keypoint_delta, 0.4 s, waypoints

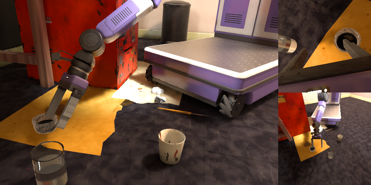R -247 354 591, -40 80 -46, -58 17 80, 110. Camera 422, 1 40 92, 100 -3 0

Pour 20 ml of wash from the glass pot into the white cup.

R509514506499498499499498499
